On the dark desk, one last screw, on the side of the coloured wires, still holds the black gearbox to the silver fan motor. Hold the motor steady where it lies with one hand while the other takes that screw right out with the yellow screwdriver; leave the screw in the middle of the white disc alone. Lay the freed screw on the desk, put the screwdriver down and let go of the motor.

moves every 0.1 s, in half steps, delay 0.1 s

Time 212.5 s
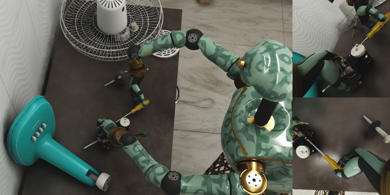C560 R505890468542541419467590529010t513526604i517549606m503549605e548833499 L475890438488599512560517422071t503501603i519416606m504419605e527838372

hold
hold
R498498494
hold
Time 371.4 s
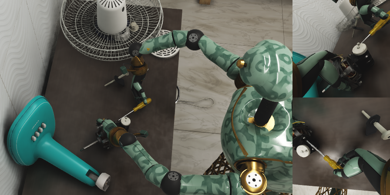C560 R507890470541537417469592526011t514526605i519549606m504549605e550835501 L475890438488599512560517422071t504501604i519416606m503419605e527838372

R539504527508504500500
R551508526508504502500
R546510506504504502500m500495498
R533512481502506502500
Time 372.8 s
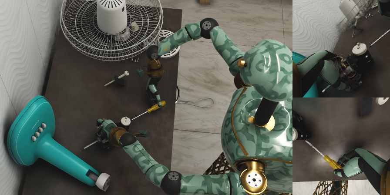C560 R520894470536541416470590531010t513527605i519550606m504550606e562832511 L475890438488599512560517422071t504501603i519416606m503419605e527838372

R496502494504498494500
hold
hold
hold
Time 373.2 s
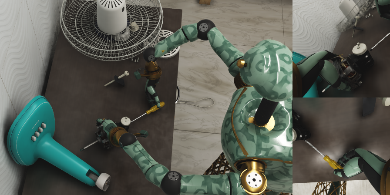C560 R519895469538542418473590534010t513527605i519550606m504550606e559832509 L475890438488599512560517422071t504501604i519416606m503419605e527838372

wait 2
R498498498
R496498496
R496500496t504518494i497486495m500494497
R498500496
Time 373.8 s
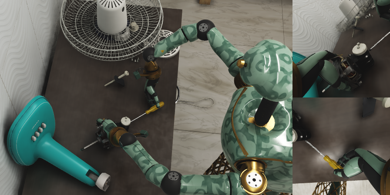C560 R518894469538542418472590534010t513527605i519550606m504550606e559832509 L475890438488599512560517422071t504501603i519416606m503419605e527838372

R500498496
R500496496
R500496496t501518493m501497498
R500496496
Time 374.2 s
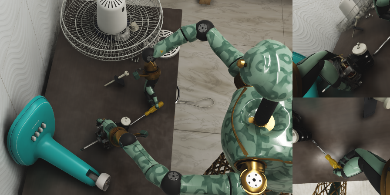C560 R518894468538542418472590534010t515527605i516550606m503548605e559832509 L475890438488599512560517422071t504501603i519416606m503419605e527838372

R500496496
R500496496
R500496496t500517494m500497499
R500496496
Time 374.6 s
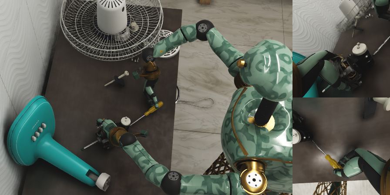C560 R517893468538542418472590534010t515527604i516551606m504549605e558831508 L475890438488599512560517422071t504501604i519416606m503419605e527838372

R500498496
R500498496
R500498496
R498498498
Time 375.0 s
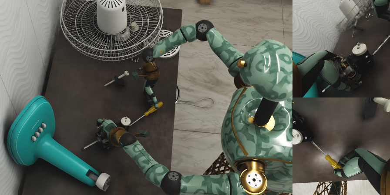C560 R517893467538542418472590534010t514527605i516551606m504549605e558831508 L475890438488599512560517422071t504501603i519416606m503419605e527838372

hold
hold
Rt500517494
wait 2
R506500500
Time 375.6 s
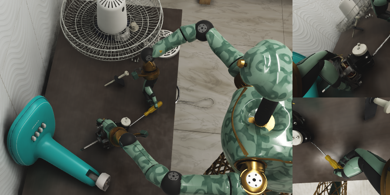C560 R517892467538542418473590534010t514527605i516551606m504549605e558831508 L475890438488599512560517422071t504501603i519416606m503419605e527838372

R510500502
R512500504
R514498506
R514488510
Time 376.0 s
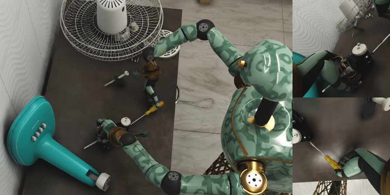C560 R518893468538542418472590534010t513527604i516550606m504550605e559831509 L475890438488599512560517422071t504501603i519416606m504419605e527838372

R512478514
R508476514
R506478510
R504486506
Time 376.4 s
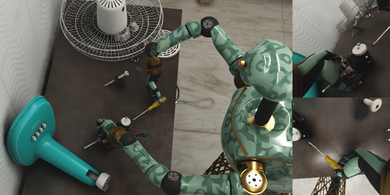C560 R520889471538542418472590534010t513527604i516550606m504550605e562829511 L475890438488599512560517422071t504501603i519416606m504419605e527838372

hold
hold
hold
Rt500516494i501485494m500495498
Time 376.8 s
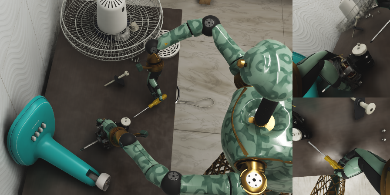C560 R521887472538542418472590533010t513527604i516550606m504550605e563829511 L475890438488599512560517422071t504501603i519416606m504419605e527838372

hold
hold
R504496500506506498500t502517494i499487495
R506492504510514496500
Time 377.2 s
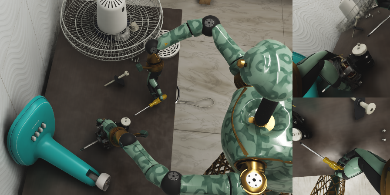C560 R521887472537543418473590534010t510526604i518549606m504550606e563829511 L475890438488599512560517422071t504501603i519416606m504419605e527838372

R506488510516520497500
R508486512520524497500t504517494i499488495
R510488510522526495500
R508488506522528493500
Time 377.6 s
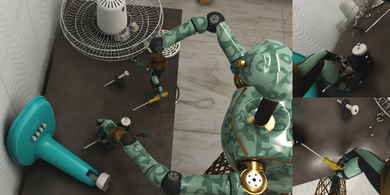C560 R521885475525552419482585549010t511526604i518549606m504550605e567826513 L475890438488599512560517422071t504501603i519416606m504419605e527838372

R506490498522528495500
R506492492522526495500
R506492490522526495500t505518494
R506492488522528495500
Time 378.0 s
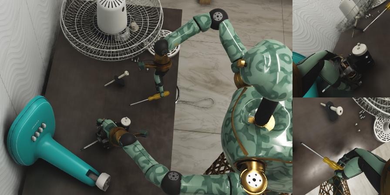C560 R522883475511565425498576565010t511526604i519549606m504550605e568821512 L475890438488599512560517422071t504501603i519416606m504419605e527838372

R506494488522528495500e485466475
R504494490522528495500e481466471
R504494490522528493500e479472471
R504494488522528493500e477476469
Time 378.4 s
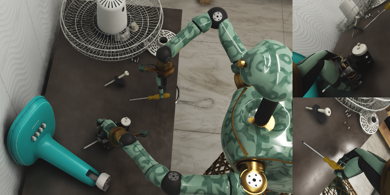C560 R523882473499577436516563576011t512526604i519549606m504550605e566814508 L475890438488599512560517422071t504501603i519416606m504419605e527838372

R504494488522528495500
R504494488522526495500
R504498488522526495500
R504502488522528495500
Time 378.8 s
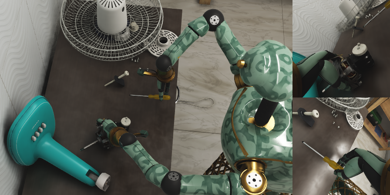C560 R523881472492586449532550580011t512526604i519549606m504550605e562808501 L475890438488599512560517422071t504501603i519416606m504419605e527838372

R504508488522528495500
R504510488522528495500
R504512488522528495500t505518494
R504512488520526495500
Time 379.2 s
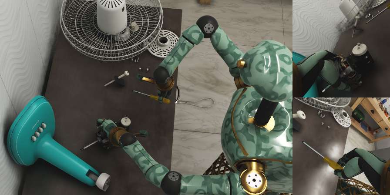C560 R524883470486594470554533578011t512526604i519549606m504550605e556805492 L475890438488599512560517422071t504501603i519416606m504419605e527838372

R502512490520526495500
R502512490522528495500
R504512488522528495500
R502512488522526495500
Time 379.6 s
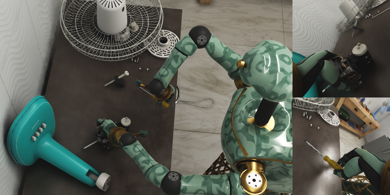C560 R524886468486598489570518569010t514526605i519549606m504550605e550806482 L475890438488599512560517422071t504501603i519416606m504419605e527838372

R502512490522526495500
R502514490522526497500
R502516492520526497500
R502518492516522497500
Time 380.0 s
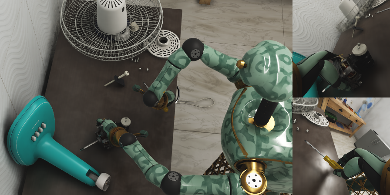C560 R524889467489599509583504555010t514526605i519549606m504550605e544810473 L475890438488599512560517422071t504501604i519416606m504419605e527838372

R502524494510512498500
R502528498504504498500
R502526500500502500500
R502518500
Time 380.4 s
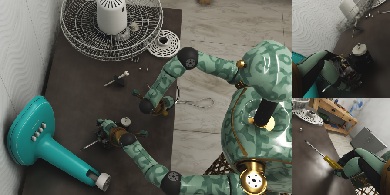C560 R524894466492598516588499548010t514526605i519549606m504550605e541816468 L475890438488599512560517422071t504501604i519416606m504419605e527838372

R502510500
hold
hold
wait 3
R502500502
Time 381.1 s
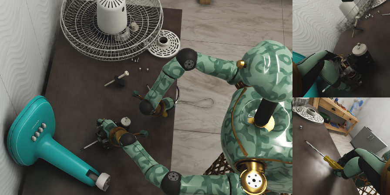C560 R524896466492598516588500548010t514526605i519549606m504550605e540817468 L475890438488599512560517422071t504501604i519416606m504419605e527838372

hold
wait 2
R500502500
R500506500
R502506500
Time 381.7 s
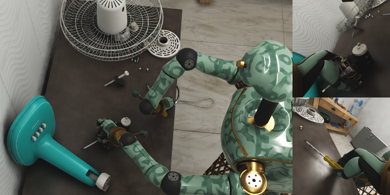C560 R524897466492598516588500548010t514526605i519549606m504550605e540818468 L475890438488599512560517422071t504501604i519416606m504419605e527838372

R504506500
hold
Rt503514496i499490497m500496499
Rt501505499i499497499m500499500
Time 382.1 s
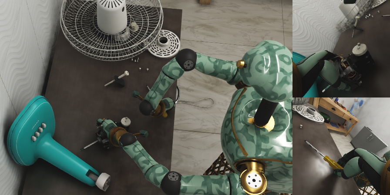C560 R524898466492598516588500548010t514526605i519549606m504550605e540818468 L475890438488599512560517422071t504501604i519416606m504419605e527838372

Rt500499500i500501500m500501500
Rt500498500i500502500m500502500
Rt500497500i500503500m500504500
Rt500496500i500504500m500505500
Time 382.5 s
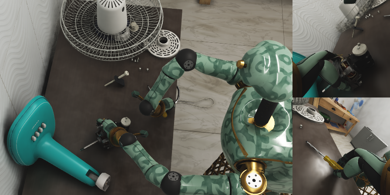C560 R524898466492598516588500548014t514524605i519551606m504551606e540818468 L475890438488599512560517422071t504501604i519416606m504419605e527838372

Ri500506500m500505500
Rt499499500
hold
Ri499500499
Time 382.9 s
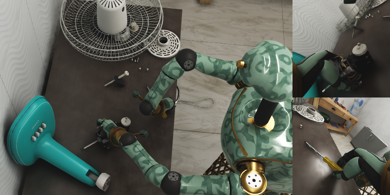C560 R524898466492598516588500548023t513521605i519557606m504556606e540818468 L475890438488599512560517422071t504501604i519416606m504419605e527838372

Rt500498499i499502499m500503499
Rt500495500i499505500m500506500
Ri500505500
Rt500497500
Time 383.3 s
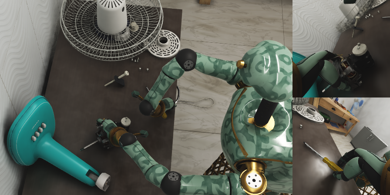C560 R524898466492598516588500548027t513519604i518559605m504559605e540818468 L475890438488599512560517422071t504501604i519416606m504419605e527838372

hold
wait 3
R500498500
R500486500
R502472500
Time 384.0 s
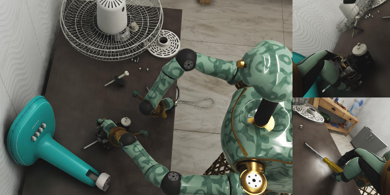C560 R524897466492598516588500548033t513517604i518562605m504562606e540818468 L475890438488599512560517422071t504501604i519416606m504419605e527838372

R502456500
R502448500
R502460500
R502478500
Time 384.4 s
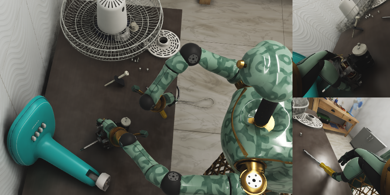C560 R524889466491598515588500548033t513517604i518562605m504562606e543812470 L475890438488599512560517422071t504501604i519416606m504419605e527838372

hold
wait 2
Rt500499500i500501500m500499499
Rt500493501i499508501m500492496
Rt500484501i497517501m500481483
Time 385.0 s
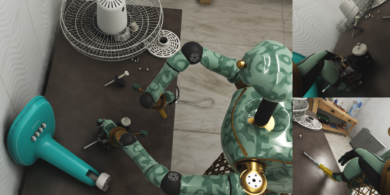C560 R524886466492598516588500548034t513516605i518563605m504562605e543811470 L475890438488599512560517422071t504501604i519416606m504419605e527838372

Rt500478499i496522499m501476467
Rt500480498i496518497m502484464
Rm501494476
Rm500498491
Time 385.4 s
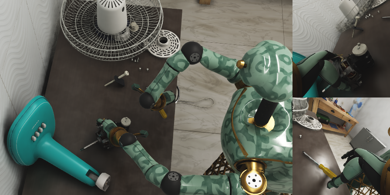C560 R524886466492598516588500548056t512493604i513586605m505537569e543811470 L475890438488599512560517422071t504501604i519416606m504419605e527838372

Rm500500496
Rm500500498
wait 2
R498498498498498502500t500503501i500492502
R494496498494494504500t500511501i500482502
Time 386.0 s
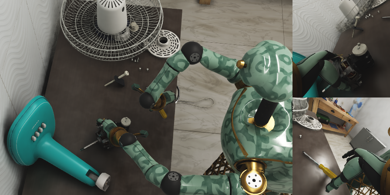C560 R524886466492598516588500548060t512490603i513589604m505536563e543811470 L475890438488599512560517422071t504501604i519416606m504419605e527838372

R490494500488488506500t500511501
R488494500484486509500t500512500i500489500
R486494498484486511500t500510500i500490500
R484494497482484511500t500511500i500489500
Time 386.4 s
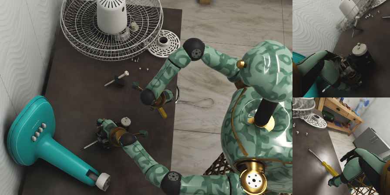C560 R522885466486599507584508554040t513502605i513571606m505536563e545809473 L475890438488599512560517422071t504501604i519416606m504419605e527838372

R484494497482484509500t500511500i500488500
R484494499482484511500t500510500i500487500
R484494499482484511500t500509500i500493500
R486494498482484511500t500510500i500494500
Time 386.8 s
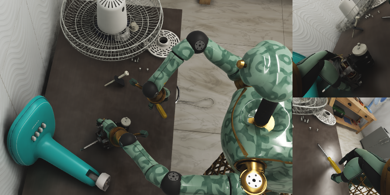C560 R518883465478597491575523562020t513514605i513558606m505536562e548807479 L475890438488599512560517422071t504501604i519416606m504419605e527838372

R484494497484484511500t500508500
R484496497484484509500t501504499i501493498m500500499
R484498497482484509500t500503500i500499500m500501500
R482500497482484511500t500504499i500497499m500501500
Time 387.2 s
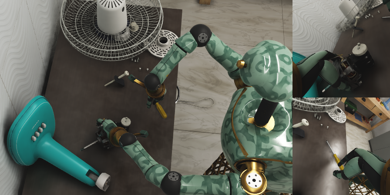C560 R514882464473593475565537566007t513524605i513551605m505536562e550806484 L475890438488599512560517422071t504501603i519416606m504419605e527838372

R482504497482484511500t500509498i501493498m500500498
R482508497482484511500t500501500i500499500m500499500
R480510497482484511500t500500501i500504501
R480512497482484511500i499506501m500500501
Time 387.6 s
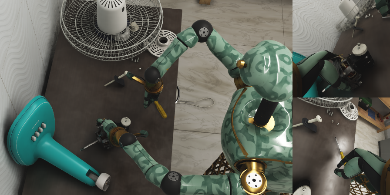C560 R509882463470586458553552567000t513529603i514546604m505537561e552809490 L475890438488599512560517422071t504501603i519416606m504419605e527838372

R480512497482484511500
R480512497482484511500
R478512497482484511500
R478512495482484511500
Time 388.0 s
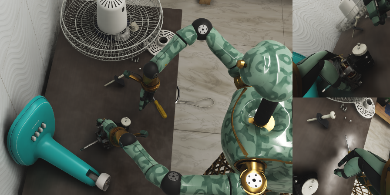C560 R504885462469576443540565565004t513527605i513551605m505537562e553814496 L475890438488599512560517422071t504501603i519416606m504419605e527838372

R482512493484486511500
R484514491486488510500
R488518488488490508500
R491522482492492506500
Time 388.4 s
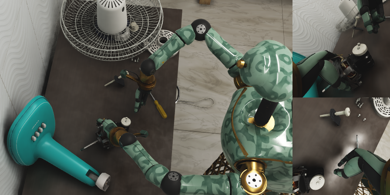C560 R500887461471565430528576559004t513527605i513551605m505537562e553819499 L475890438488599512560517422071t504501603i519416606m504419605e527838372

R493522480494494504500
R495520482494496504500
R496516486
R498512490498498502500
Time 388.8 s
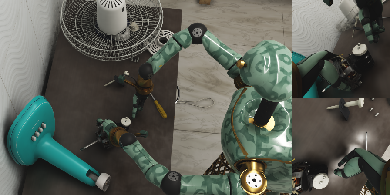C560 R498892457472560425522580556004t513527605i513551605m505537562e550823499 L475890438488599512560517422071t504501603i519416606m504419605e527838372

R500506494
hold
R502500498
hold
hold
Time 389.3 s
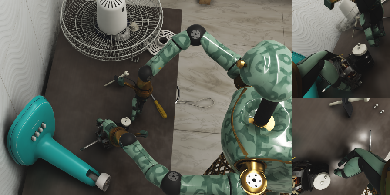C560 R497893455473559424521581555004t513527605i513551605m505537562e550825498 L475890438488599512560517422071t504501603i519416606m504419605e527838372

R498504494
R494506490
R494506490
R496504492
R496500494
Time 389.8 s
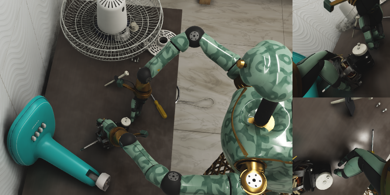C560 R496894454473559424521581555004t513527605i513551605m505537562e548825497 L475890438488599512560517422071t504501603i519416606m504419605e527838372

R498500496
R500498498
R500498498
R500496498
